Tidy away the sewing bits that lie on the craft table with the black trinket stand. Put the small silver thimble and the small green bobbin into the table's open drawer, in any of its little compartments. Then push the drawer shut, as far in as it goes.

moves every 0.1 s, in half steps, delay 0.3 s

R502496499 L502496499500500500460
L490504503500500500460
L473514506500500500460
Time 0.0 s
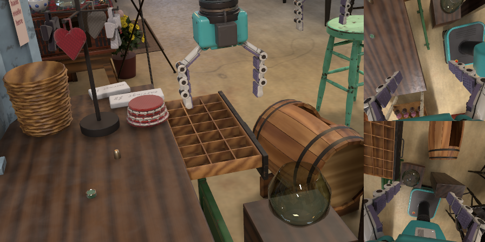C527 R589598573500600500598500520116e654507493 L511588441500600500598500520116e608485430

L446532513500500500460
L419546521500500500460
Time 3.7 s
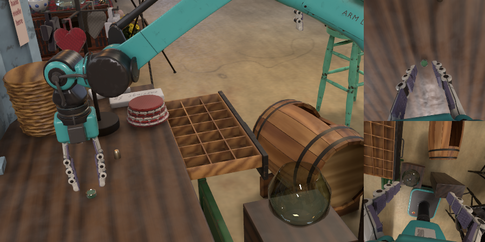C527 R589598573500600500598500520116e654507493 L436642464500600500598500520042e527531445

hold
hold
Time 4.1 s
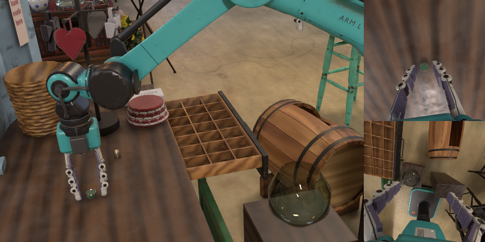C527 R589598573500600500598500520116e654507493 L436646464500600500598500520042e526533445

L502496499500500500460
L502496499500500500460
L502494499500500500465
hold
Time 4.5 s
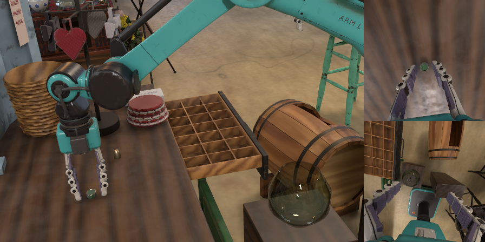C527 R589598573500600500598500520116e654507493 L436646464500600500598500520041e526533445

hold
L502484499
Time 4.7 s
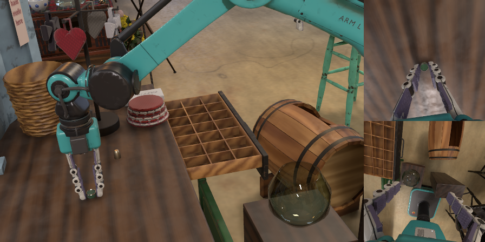C527 R589598573500600500598500520116e654507493 L436646464500600500598500520020e526533445

L504462501
L519442515
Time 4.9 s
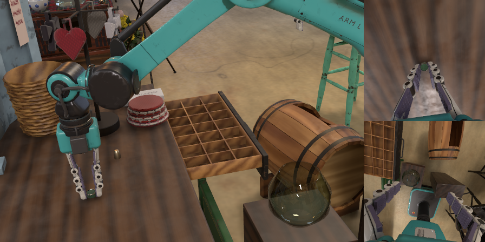C527 R589598573500600500598500520116e654507493 L436646464500600500598500520020e526533445

L544430539
L571438565
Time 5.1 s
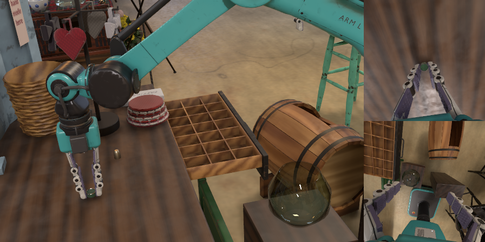C527 R589598573501600500598500520116e654507493 L436644464500600500598500520020e527532445

L591458584
L600478594
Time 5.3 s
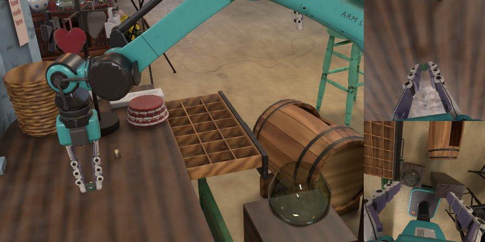C527 R589598573501600500598500520116e654507493 L439639466500600500598500520020e530527446

L605488597
L607492598501500498500
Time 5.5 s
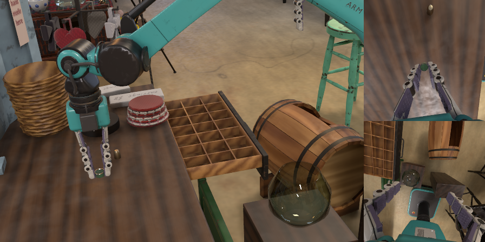C527 R589598573500600500598500520116e654507493 L446635473499600500598501520020e534521449

L607494598
L607496598
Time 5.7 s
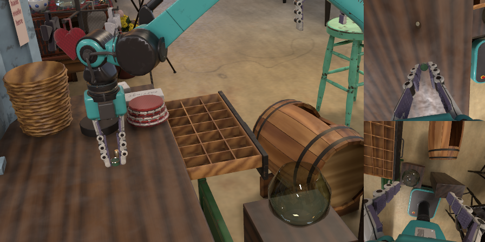C527 R589598573501600500598500520116e654507493 L454634481499600500598501520020e539517452

L607496598
L607496598
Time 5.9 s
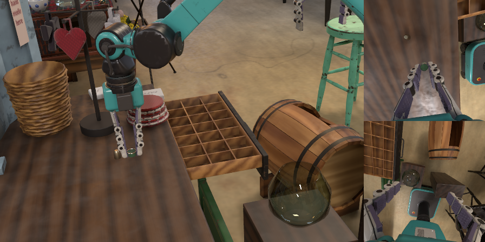C527 R589598573501600500598500520116e654507493 L463634489500600500598501520020e543514455

L607496598
L607496598
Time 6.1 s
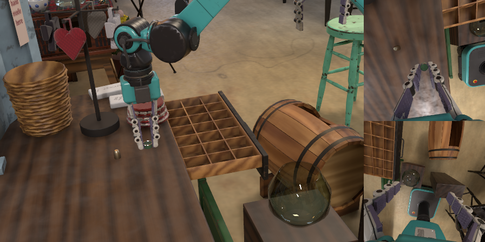C527 R589598573501600500598500520116e654507493 L472634497500600500598500520020e547512459

L606498601
L605508599
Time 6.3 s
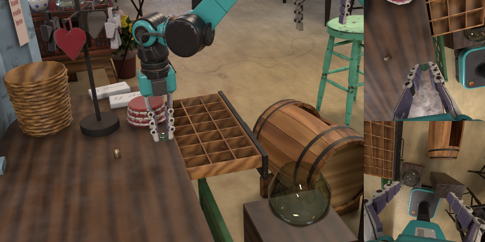C527 R589598573501600500598500520116e654507493 L481634505500600500598500520020e551510462

L605520597
L599542590
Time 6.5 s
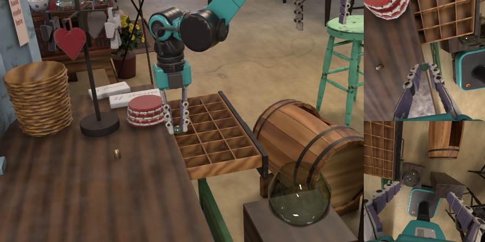C527 R589598573501600500598500520116e654507493 L490634513500600500598500520020e555509465

L588564583
L571586567
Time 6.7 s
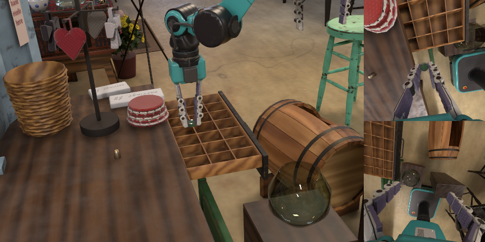C527 R589598573500600500598500520116e654507493 L498635521500600500598500520020e558509469

L551604548
L533602528
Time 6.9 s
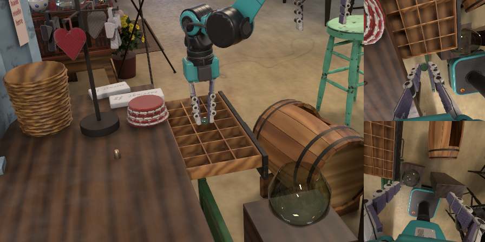C527 R589598573500600500598500520116e654507493 L506640528500600500598500520020e559511474

L518584513
L509556504
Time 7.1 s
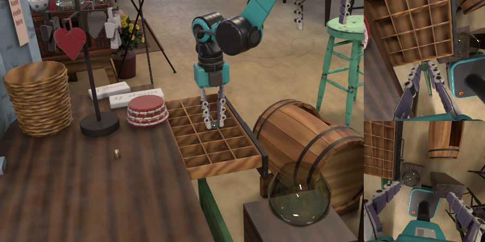C527 R589598573500600500598500520116e654507493 L511649533500600500598500520020e559516480

hold
hold
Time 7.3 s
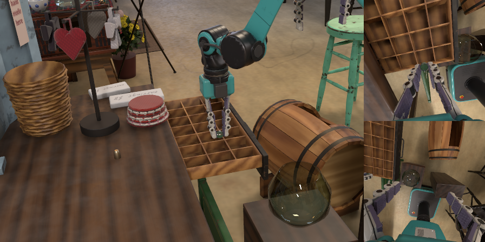C527 R589598573500600500598500520116e654507493 L513657535500600500598500520020e556521484

L502500499
hold
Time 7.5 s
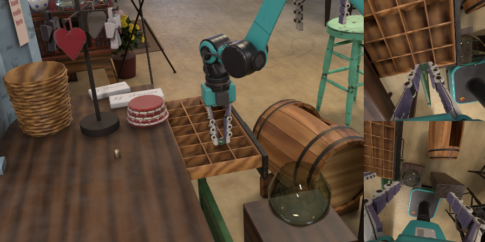C527 R589598573500600500598500520116e654507493 L513660535500600500598500520020e555524486

hold
hold
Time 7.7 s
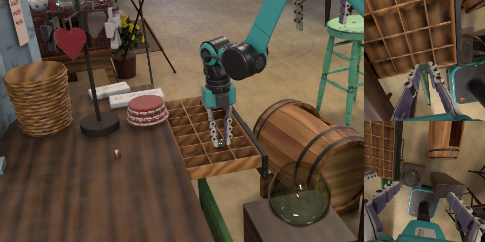C527 R589598573500600500598500520116e654507493 L513661535500600500598500520020e555524486

hold
L502518499
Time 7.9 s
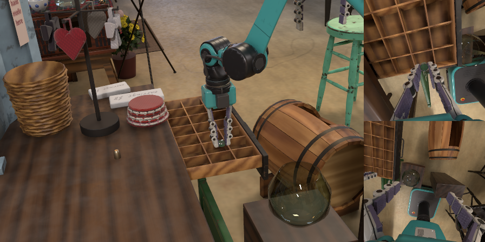C527 R589598573500600500598500520116e654507493 L513661535500600500598500520020e555524486

L500544500
L500564500
L500570500
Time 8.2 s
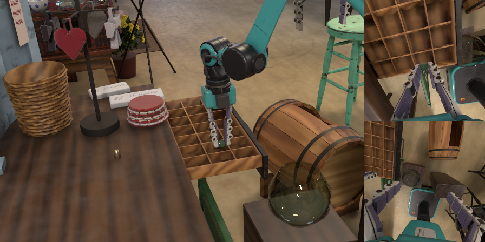C527 R589598573500600500598500520116e654507493 L513662535500600500598500520020e555525486

L501566498
L501556498
